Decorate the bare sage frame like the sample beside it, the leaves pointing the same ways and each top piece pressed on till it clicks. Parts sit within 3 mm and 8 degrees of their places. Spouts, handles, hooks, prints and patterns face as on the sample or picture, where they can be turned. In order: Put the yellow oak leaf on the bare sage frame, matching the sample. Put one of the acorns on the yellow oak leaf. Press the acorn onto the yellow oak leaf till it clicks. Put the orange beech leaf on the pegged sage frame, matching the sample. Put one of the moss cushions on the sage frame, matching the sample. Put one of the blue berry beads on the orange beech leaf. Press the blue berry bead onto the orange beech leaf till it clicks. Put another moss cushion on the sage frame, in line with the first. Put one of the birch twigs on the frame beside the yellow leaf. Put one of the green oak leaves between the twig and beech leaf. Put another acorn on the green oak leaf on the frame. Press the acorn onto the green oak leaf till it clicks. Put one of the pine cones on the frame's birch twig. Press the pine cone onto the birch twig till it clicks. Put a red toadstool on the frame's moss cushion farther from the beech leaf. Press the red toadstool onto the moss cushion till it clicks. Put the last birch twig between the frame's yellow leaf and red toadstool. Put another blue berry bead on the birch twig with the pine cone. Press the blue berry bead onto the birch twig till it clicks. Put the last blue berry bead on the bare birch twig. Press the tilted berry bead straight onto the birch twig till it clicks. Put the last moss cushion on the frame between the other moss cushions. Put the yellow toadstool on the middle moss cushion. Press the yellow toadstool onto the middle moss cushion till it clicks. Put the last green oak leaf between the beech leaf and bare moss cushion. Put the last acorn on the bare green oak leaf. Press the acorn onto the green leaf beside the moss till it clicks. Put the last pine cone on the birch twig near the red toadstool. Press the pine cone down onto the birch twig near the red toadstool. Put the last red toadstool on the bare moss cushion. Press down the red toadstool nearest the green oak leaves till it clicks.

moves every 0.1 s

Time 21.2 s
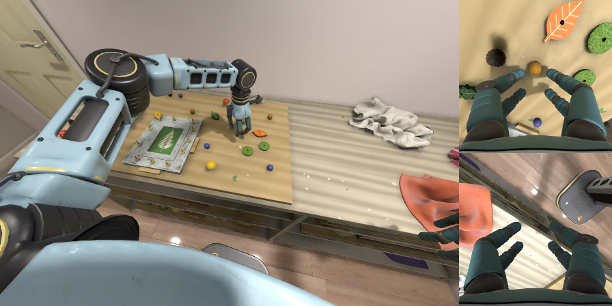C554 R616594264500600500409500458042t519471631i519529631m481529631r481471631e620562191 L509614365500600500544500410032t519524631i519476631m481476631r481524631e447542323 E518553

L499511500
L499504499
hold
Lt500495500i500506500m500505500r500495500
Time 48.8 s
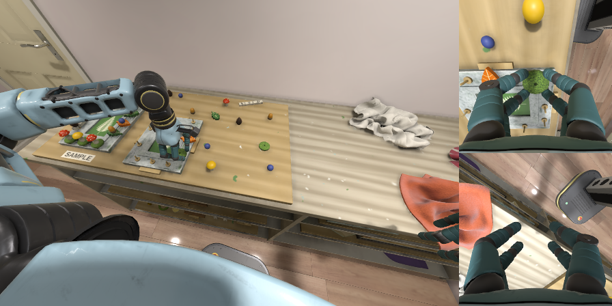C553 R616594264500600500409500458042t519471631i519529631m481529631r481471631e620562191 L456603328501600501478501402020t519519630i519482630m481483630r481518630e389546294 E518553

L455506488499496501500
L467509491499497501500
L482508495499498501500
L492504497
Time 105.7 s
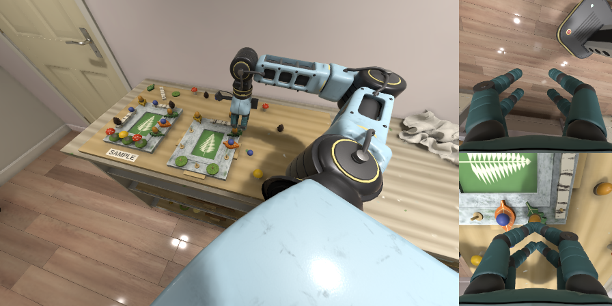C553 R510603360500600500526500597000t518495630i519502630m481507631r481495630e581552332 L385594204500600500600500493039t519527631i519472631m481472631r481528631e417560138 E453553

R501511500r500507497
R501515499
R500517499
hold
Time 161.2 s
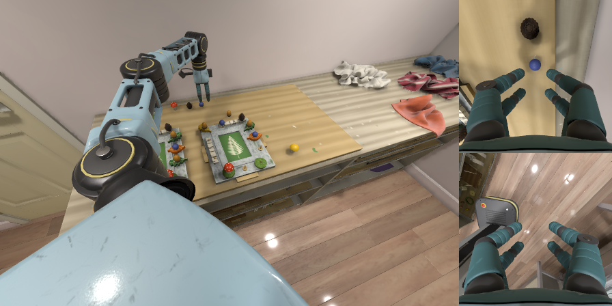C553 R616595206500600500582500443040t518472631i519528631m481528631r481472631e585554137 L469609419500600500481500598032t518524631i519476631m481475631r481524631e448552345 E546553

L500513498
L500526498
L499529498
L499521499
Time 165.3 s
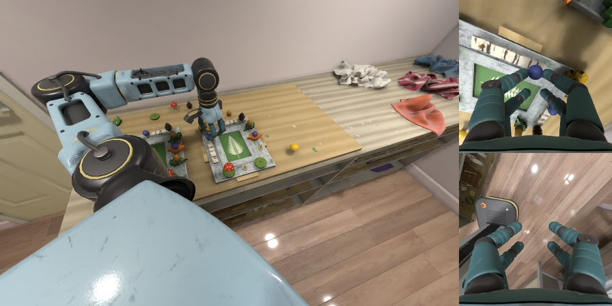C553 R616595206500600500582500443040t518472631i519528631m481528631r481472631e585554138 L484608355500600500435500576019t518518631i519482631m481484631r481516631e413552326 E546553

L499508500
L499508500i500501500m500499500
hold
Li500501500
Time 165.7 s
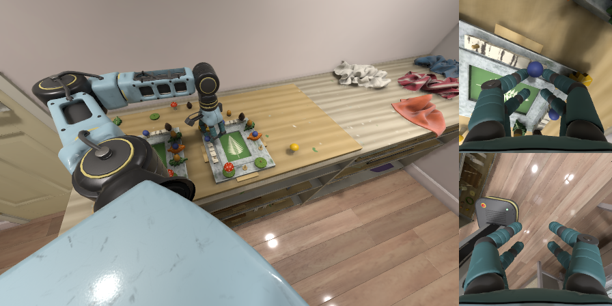C553 R616595206500600500582500443040t518472631i519528631m481528631r481472631e585554137 L484611355500600500435500576018t518517631i519483631m481483631r481516631e413552326 E546553

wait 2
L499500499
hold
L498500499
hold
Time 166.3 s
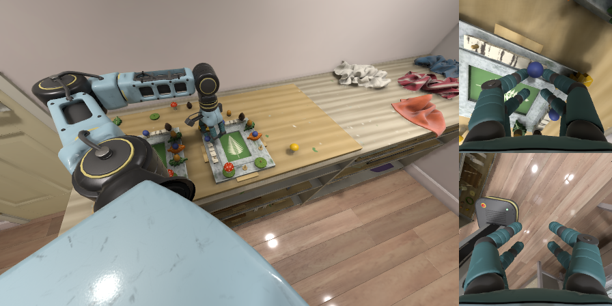C553 R616595206500600500582500443040t518472631i519528631m481528631r481472631e585554137 L484611355500600500435500576018t518517631i519483631m481483631r481516631e413552326 E546553

L498500499
hold
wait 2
Li500501500
Lt500502500i500498500m500498500r500502500
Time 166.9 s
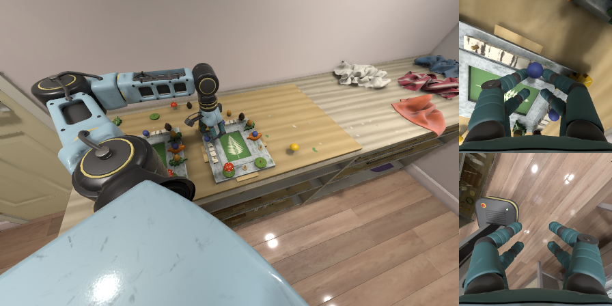C553 R616595206500600500582500443040t518472631i519528631m481528631r481472631e585554137 L484611355500600500435500576018t518517631i519483631m481483631r481516631e413552326 E546553

Lt500505500i500495500m500495500r500505500
Lt500507500i500494500m500495500r500506500
Lt500505500m500496500
Li500498500
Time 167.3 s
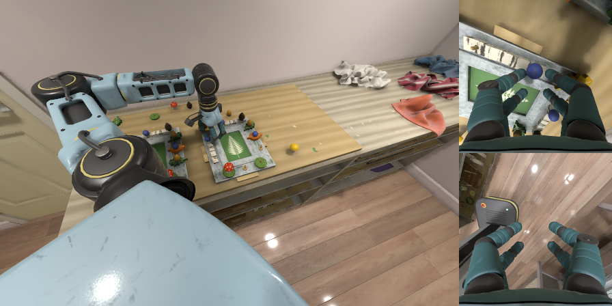C553 R616595206500600500582500443040t518472631i519528631m481528631r481472631e585554137 L484611355500600500435500576029t518523631i519478631m481479631r481521631e413552326 E546553

hold
L498498498503500497500m500499500e494504493
L496496496508500491500
L494494494512500486500
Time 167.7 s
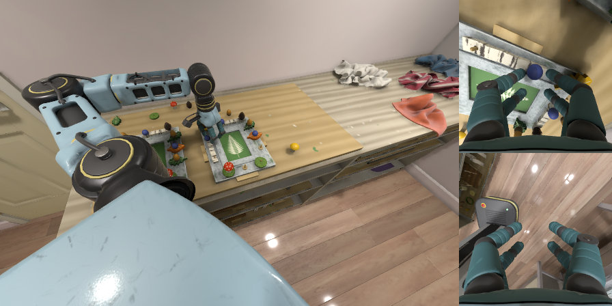C554 R616594206500600500582500443040t518472631i519528631m481528631r481472631e585554137 L483609354506600505435500576030t518523631i519477631m481477631r481523631e410552323 E546553

L493493494515500483500e470507455
L495494494513500486500e476508461
L498497496507500491500
hold
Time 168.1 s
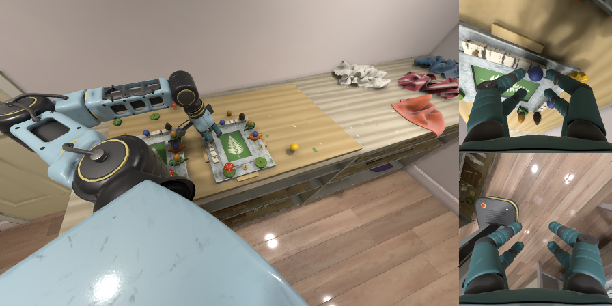C553 R616595206500600500582500443040t518472631i519528631m481528631r481472631e585554138 L482608353521596519435500576030t518523631i519477631m481477631r481523631e402555310 E546553

hold
L499500500500500500500
hold
hold
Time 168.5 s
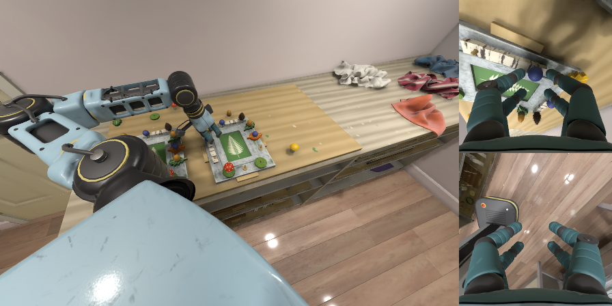C553 R616595206500600500582500443040t518472631i519528631m481528631r481472631e585554138 L482609353521596519435500576030t518523631i519477631m481477631r481523631e402556309 E546553

L500500500t500495500i500505500m500504500r500496500
L500501501499500501500
L502502502495500506500t500495500i500505500m500504500r500496500
L503502502490500512500t500495500i500505500m500504500r500496500
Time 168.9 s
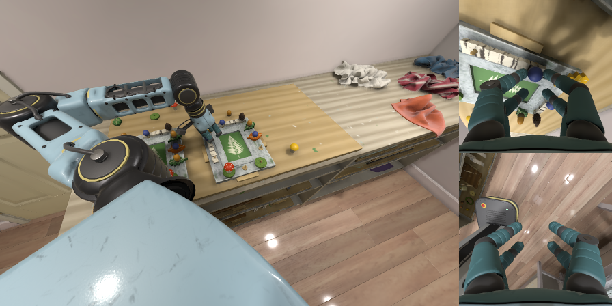C553 R616594206500600500582500443040t518472631i519528631m481528631r481472631e585554138 L482609354518597515435500576021t518519631i519481631m481481631r481519631e403555311 E546553

L504502503486500516500m500504500r500496500
L504503503485500518500t500498499i500502499m500501500r500499500
L504503503485500518500t500496498i500507497m500505498r500496498
L503503502485500518500t500493497i500512496m500509497r500492497
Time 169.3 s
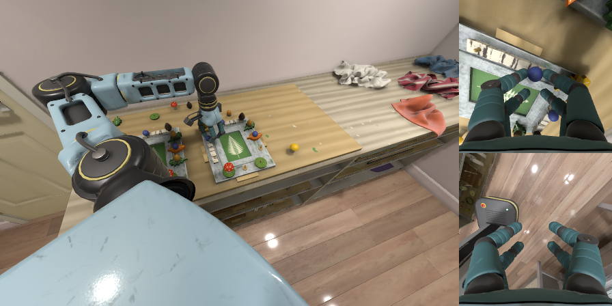C553 R616595206500600500582500443040t518472631i519528631m481528631r481472631e585554137 L483610354499600499434500576019t518518631i519482631m481484631r481516630e413553325 E546553

L503503501485500518500t500491497i500514495m500511496r500489496
L502504501486500517500m500508497r500492497
L502504501490500512500t500491497i500514495m500505498r500494498
L500504500r500498499
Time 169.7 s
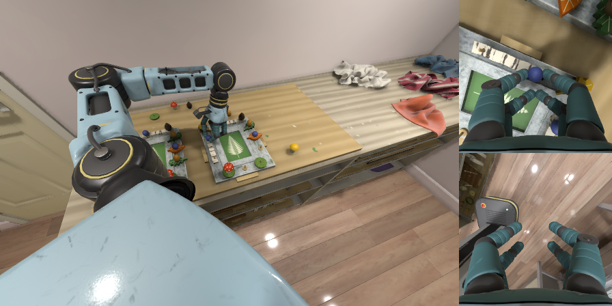C553 R616595206500600500582500443040t518472631i519528631m481528631r481472631e584554137 L483612354478596481434500576017t518517631i519483631m481493627r481507627e424552335 E546553

hold
L499501499
hold
hold
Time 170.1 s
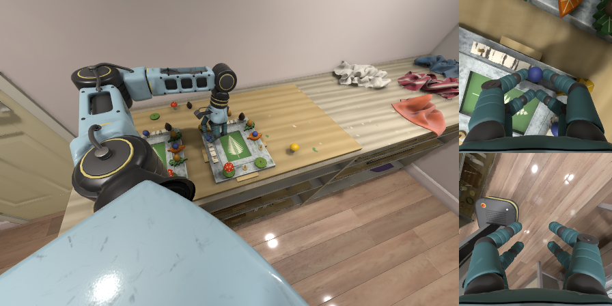C553 R616594206500600500582500443040t518472631i519528631m481528631r481472631e585554137 L483612355478596481434500576017t518517631i519483631m481493627r481507627e425552336 E546553

hold
hold
Lt500495499i500507498m500501500r500499500
Lt500499500i500499500m500499500r500499500
Lt500502500i500498500m500498500r500502500
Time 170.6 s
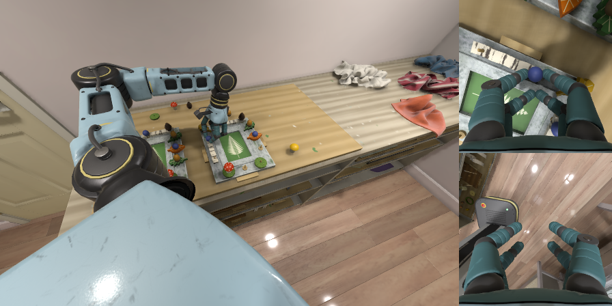C553 R616595206500600500582500443040t518472631i519528631m481528631r481472631e585554137 L483612355478596481435500576019t518517631i519482631m481493627r481507627e425552336 E546553

Lt500504500i500496500m500496500r500504500
Lt500504500m500496500r500505500
Li500497500
Lt500501500i500499500m500495501r500504501
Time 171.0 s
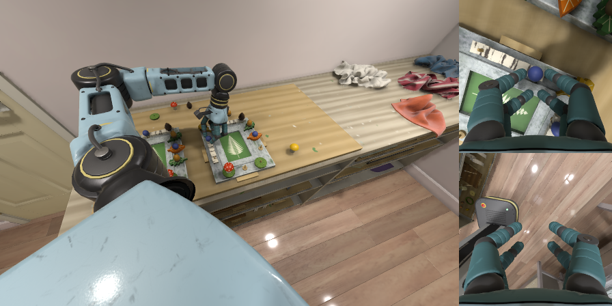C553 R616595206500600500582500443040t518472631i519528631m481528631r481472631e585554137 L483612355478596481435500576026t518521631i519479631m481489627r481511627e425552336 E546553

Lm500493502r500507502
L499497499503500496500m500492503r500508503
L499491498508500490500m500493503r500507503
L498485498513500485500m500495502r500505502
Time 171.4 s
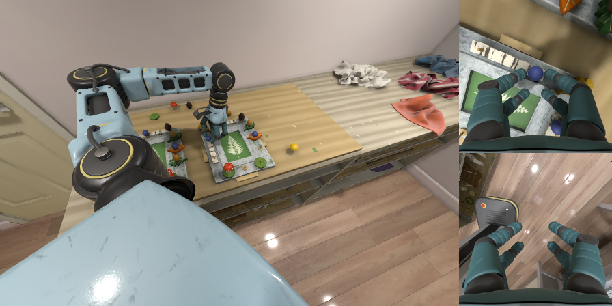C553 R616595206500600500582500443040t518472631i519528631m481528631r481472631e584554137 L483612354480596483435500576027t518521631i519478631m481483630r481517629e423552334 E546553

L497482497515500483500t500501500r500503501
L497484498513500486500m500498500
L498491498507500491500
Lm500499500r500501500
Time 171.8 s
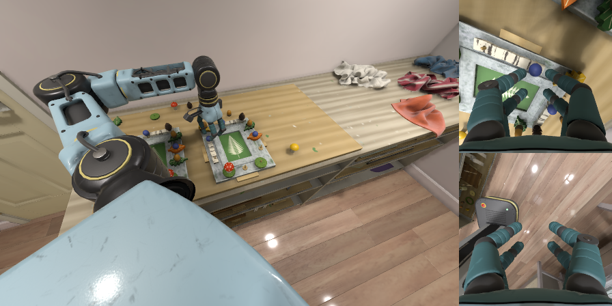C553 R616594206500600500582500443040t518472631i519528631m481528631r481472631e585554138 L484606355499600500435499576028t518522631i519478631m481479631r481521631e413552326 E546553

hold
Lt500495500i500505500m500504500r500496500
hold
L499499499t500495500i500505500m500504500
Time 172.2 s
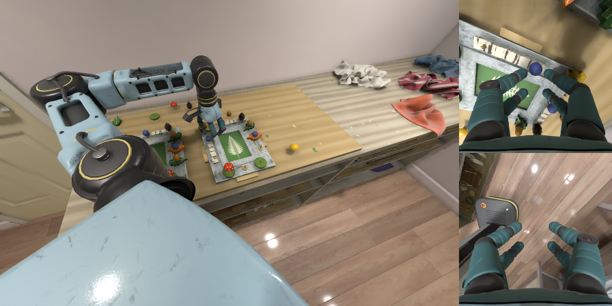C553 R616595206500600500582500443040t518472631i519528631m481528631r481472631e585554137 L483606354500600500435500576022t518519631i519481631m481481631r481519631e413552325 E546553

Lt500495500i500505500m500504500r500496500
Lt500495500i500505500m500504500r500496500
Lt500495500i500505500m500504500r500496500
Lt500495500i500505500m500504500r500496500
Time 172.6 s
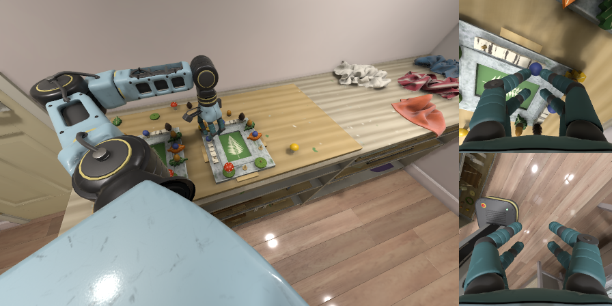C553 R616595206500600500582500443040t518472631i519528631m481528631r481472631e585554138 L483606354500600500435500576011t518513631i519487631m481485631r481515631e413552325 E546553

Lt500495500i500505500m500504500r500496500
Lt500495500i500505500m500504500r500496500
Lt500495500i500505500m500504500r500496500
Lt500495500i500505500m500504500r500496500
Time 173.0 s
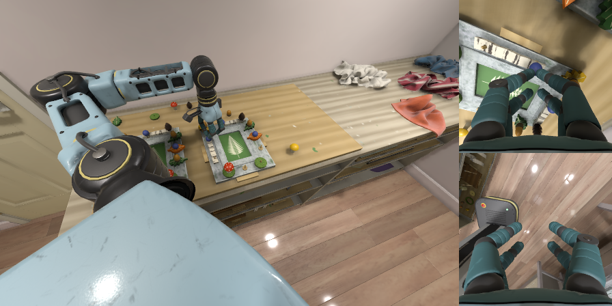C553 R616595206500600500582500443040t518472631i519528631m481528631r481472631e585554138 L483606354500600500435500576000t518508631i519492631m481489631r481510631e413552325 E546553

Lm500504500r500496500
L499502499m500502500r500496500
L499506499t500496498i500506497m500504498r500496498
L499510499t500495498i500508497m500504498r500496498
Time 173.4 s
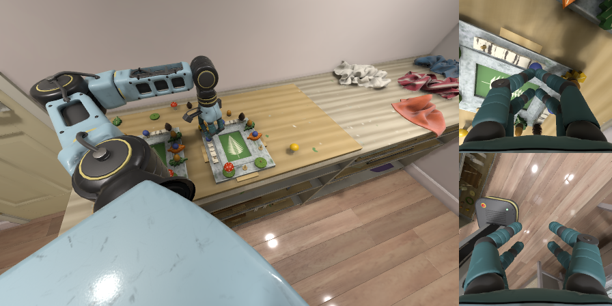C553 R616595206500600500582500443040t518472631i519528631m481528631r481472631e585554138 L483606354500600500435500576000t518506632i519493632m481492631r481507631e413552325 E546553

L500513499t500493497i500511495m500508497r500493497
L499514500
L499514500
L499514500
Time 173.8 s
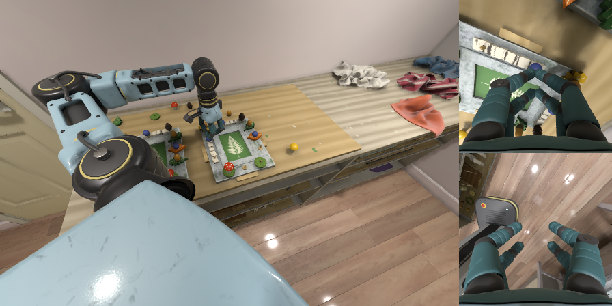C553 R616595206500600501582500443040t518472631i519528631m481528631r481472631e585554139 L483607355499600500435499576000t518506631i519493631m481494630r481506630e413552327 E546553

hold
hold
L499506500t500495499i500508497m500503498r500496498
L498498501t500506500i500496499m500493500r500507500
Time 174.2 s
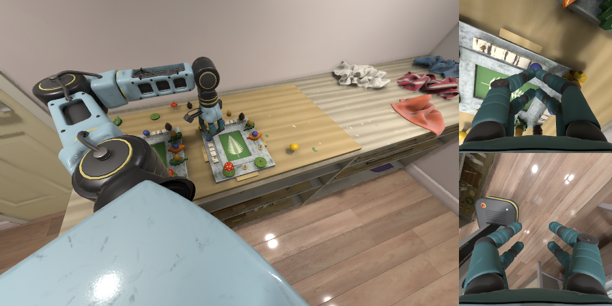C553 R616595206500600500582500443040t518472631i519528631m481528631r481472631e585554138 L483607355499600500435499576000t518506631i519493631m481493630r481506630e413552327 E546553

L493491503t500519501i500483500m500481501r500519501
L486484507t500519500i500478500m500478501r500522501
L474481513t500517500e488504486
L463483519e486505482
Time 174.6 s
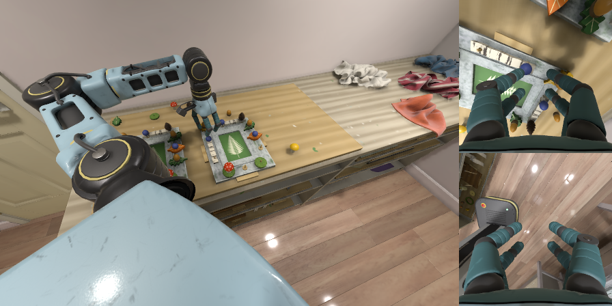C553 R616594206500600500582500443040t518472631i519528631m481528631r481472631e585553138 L478601358500600500435500576036t518526631i519474631m481473631r481526631e411552323 E546553

L453490525t500505500e484505479
L448496529e485503479
L445501530e487503481
L445502529e491505485
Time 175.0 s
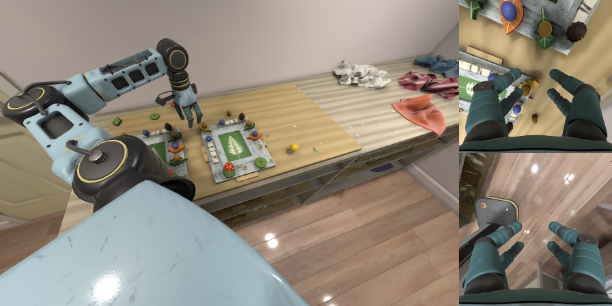C553 R616594206500600500582500443040t518472631i519528631m481528631r481472631e585554137 L460600368501600499435501576042t518529631i519471631m481471631r481529631e405554316 E546553

L445501529
L446501530
L445503530
L446505530
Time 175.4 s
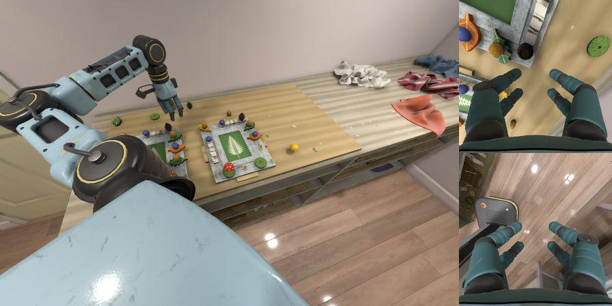C553 R616595206500600500582500443040t518472631i519528631m481528631r481472631e585554138 L443601377501600499435501576042t518529631i519471631m481471631r481529631e403555312 E546553

L446509529
L447511529
L447513529
L450513528e509501514
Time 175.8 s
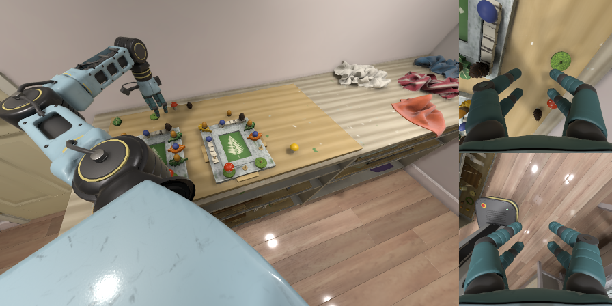C553 R616594206500600500582500443040t518472631i519528631m481528631r481472631e585554137 L421605389501600499435502576042t518529631i519471631m481471631r481529631e405554314 E546553

L458513523
L469512517
L482508509
L492504504
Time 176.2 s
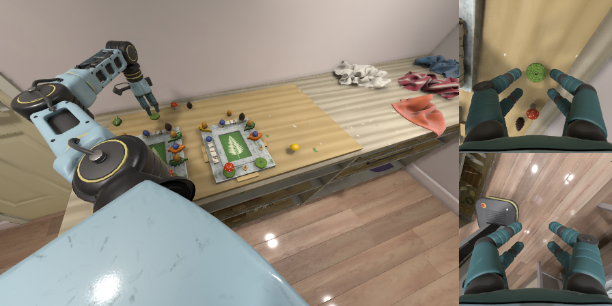C553 R616594206500600500582500443040t518472631i519528631m481528631r481472631e585554137 L411609394501600499435501576042t518529631i519471631m481471631r481529631e407554318 E546553

hold
hold
hold
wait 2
L501499500
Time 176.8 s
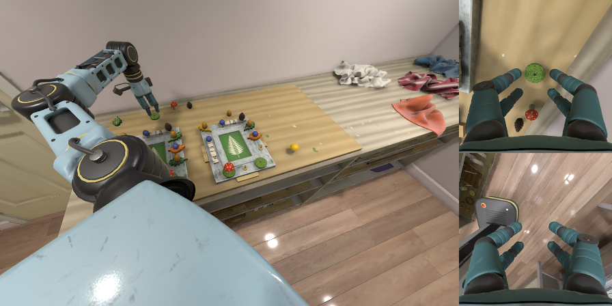C553 R616594206500600500582500443040t518472631i519528631m481528631r481472631e585554137 L411609395500600500435500576042t518529631i519471631m481471631r481529631e408554319 E546553

hold
hold
hold
hold
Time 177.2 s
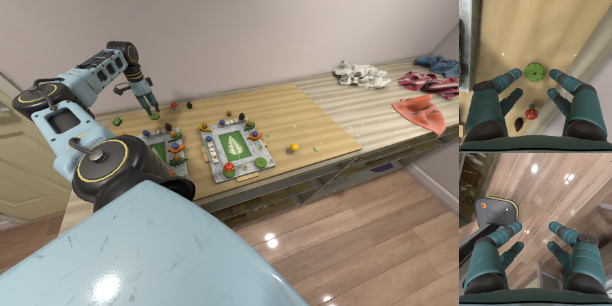C553 R616594206500600500582500443040t518472631i519528631m481528631r481472631e585554137 L411609395500600500435500576042t518529631i519471631m481471631r481529631e408554319 E546553

L501513498
L501526498
L501529498
L500521499
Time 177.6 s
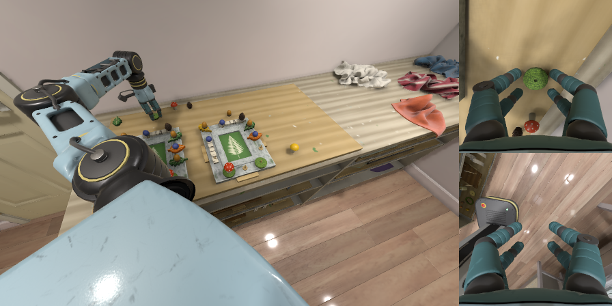C553 R616594206500600500582500443040t518472631i519528631m481528631r481472631e585554137 L411617395500600500435500576042t518529631i519471631m481471631r481529631e408554319 E546553

hold
L499503498
hold
Lt500488500i500512500m500512500r500489500
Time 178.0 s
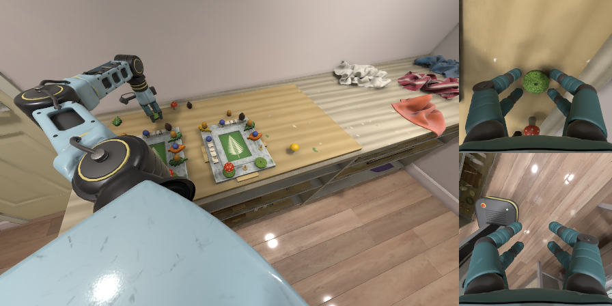C553 R616594206500600500582500443040t518472631i519528631m481528631r481472631e585554138 L411619395500600500435500576042t518529631i519471631m481471631r481529631e408554319 E546553

Lt500497499i500505499m500505499r500495499
Lt500493498i500511497m500511497r500489497
Lt500490497i500515495m500515495r500485495
L501496499i500514496m500514496r500486496
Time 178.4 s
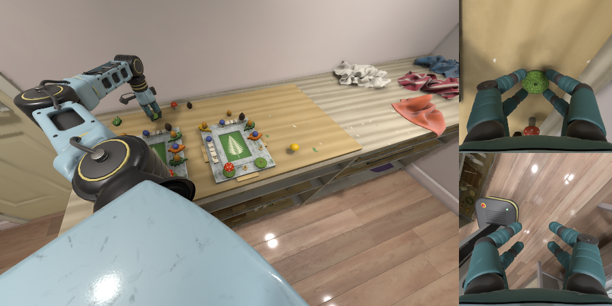C553 R616594206500600500582500443040t518472631i519528631m481528631r481472631e585554137 L411619395500600500435500576026t518521630i519480630m481480630r481520630e408554319 E546553

L502488498
L508479494m500509498
L516471488500501500500
L528468479
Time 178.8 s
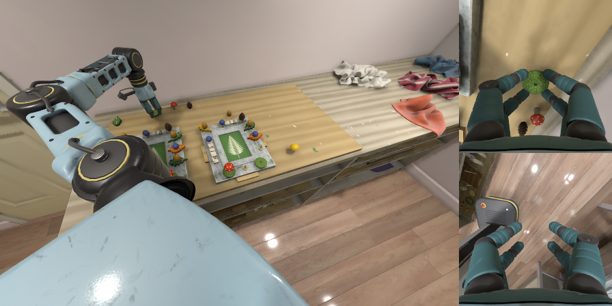C553 R616594206500600500582500443040t518472631i519528631m481528631r481472631e585554137 L415611392500600500435500576021t519519630i519482630m481482630r481518630e406554317 E546553

L538470471500501500500e489503482
L546472465500502500500e490505483
L549474463
L551478462499502500500
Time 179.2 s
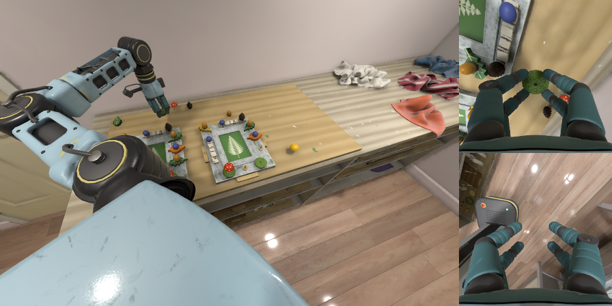C553 R616595206500600500582500443040t518472631i519528631m481528631r481472631e585554138 L431602381499600501436498577021t519518630i519482630m481482630r481518630e403555311 E546553

L552485462499502499500
L554492461499502499500
L554497461499502499500e500502500
L554499460498502499500e503502506
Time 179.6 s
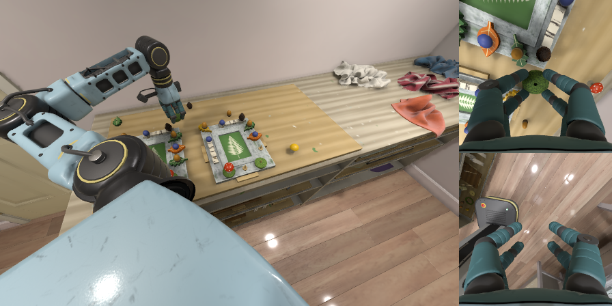C553 R616595206500600500582500443040t518472631i519528631m481528631r481472631e585554138 L450599367499600501438498579021t519518630i519482630m481482630r481518630e402555309 E546553

L554500460498502499500e505501510
L555501460499502499500e507499514
L555501460499502499500e512498520
L555501459499503499500
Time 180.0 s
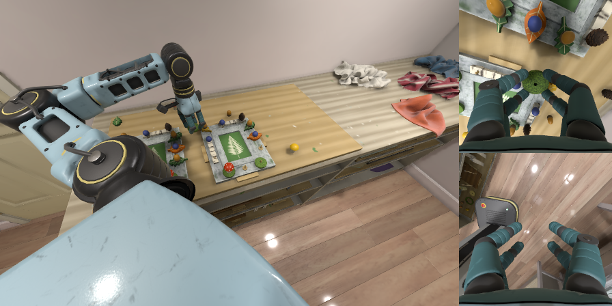C553 R616595206500600500582500443040t518472631i519528631m481528631r481472631e585554138 L469599354499600501440498580020t519518630i519482630m481482630r481518630e404555314 E546553

L554501460t500495499m500510497
L554502459499502499500
L554502460499502499500
L554501460499502499500
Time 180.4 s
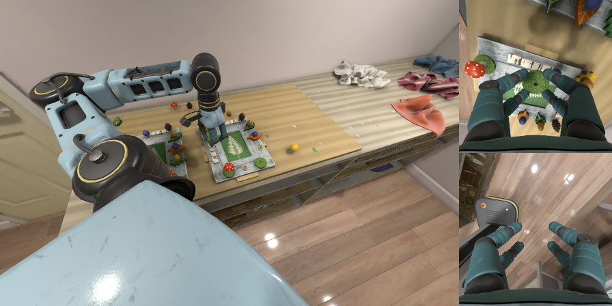C553 R616595206500600500582500443040t518472631i519528631m481528631r481472631e585554138 L488600340499600501442498582020t519518630i519482630m481483630r481518630e412552325 E546553

L554501460499502499500
L553505460499502499500
L550511463499502499500
L542516468499502499500
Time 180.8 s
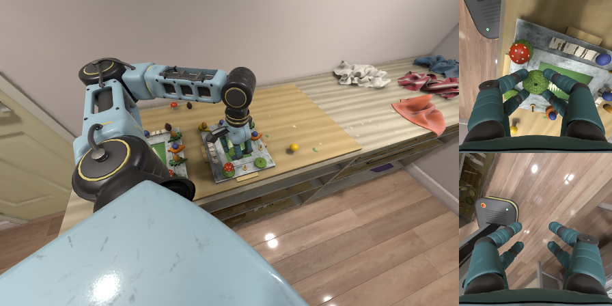C553 R616595206500600500582500443040t518472631i519528631m481528631r481472631e585554138 L507602327499600501444498583020t519518630i519482630m481483630r481518630e430550339 E546553

L531518475e538499517
L519515483e523499510
L509508491
hold
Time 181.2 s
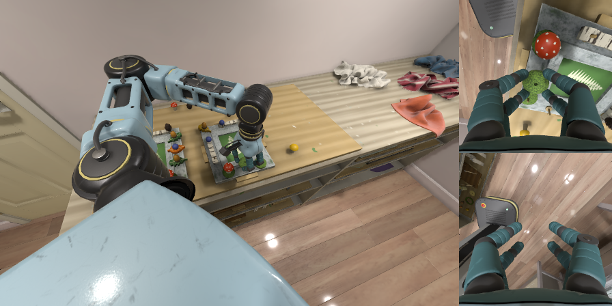C553 R616595206500600500582500443040t518472631i519528631m481528631r481472631e584554137 L514607321499600501445499583020t519518630i519482630m481483630r481518630e441550344 E546553

hold
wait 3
Lt499495498i501509497m501508497r501491497
hold
L498500500
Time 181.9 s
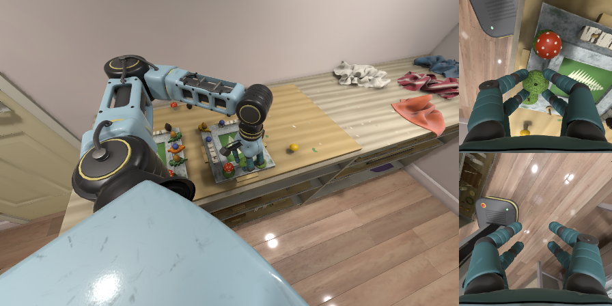C553 R616595206500600500582500443040t518472631i519528631m481528631r481472631e584554137 L514607321500600500445500583020t519518630i519482630m481483630r481518630e441550344 E546553

Li501509497m501509496r501491497
Li501509497m501509496r501491497
Li501509498m501509497r501491498
Li501509497m501509497r501491497
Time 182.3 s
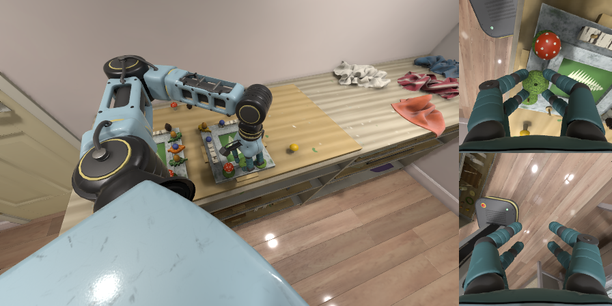C553 R616595206500600500582500443040t518472631i519528631m481528631r481472631e584554137 L513607321500600500445500583020t519518630i519482630m481483630r481518630e440550343 E546553

L500501500i501509497m501509497r501490497
L500504500i501509497m501509497r501489496
L500508499i501509497m501509497r501490496
L500510499i501509497m501509497r501490497
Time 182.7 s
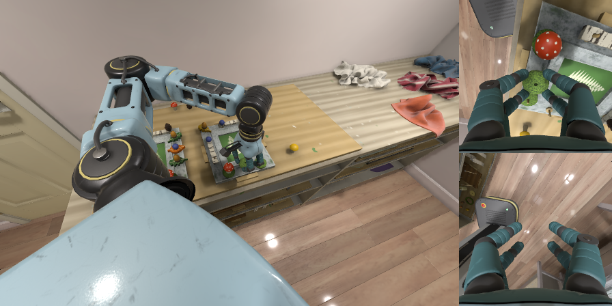C553 R616595206500600500582500443040t518472631i519528631m481528631r481472631e584554137 L514608322499600500445500583020t519518630i519482630m481482630r481518630e441551344 E546553

L500511500i501509497m501509497r501490497
L499511500i502509497m502509497r502490497
L499511500i502509497m502509497r502490497
L499509500i502509497m502509497r502490497
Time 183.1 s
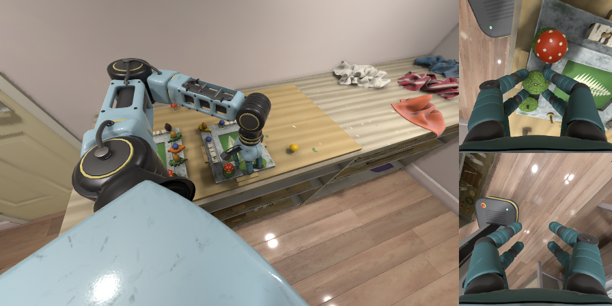C553 R616595206500600500582500443040t518472631i519528631m481528631r481472631e584554137 L514613322499600500445500583020t519518630i519482630m481482630r481518630e441552344 E546553

L499506499i502509497m502509497r502490497
L499503499i502509497m502509497r502490496
Li502509497m502509497r502490496
Li502509497m502509497r502490496
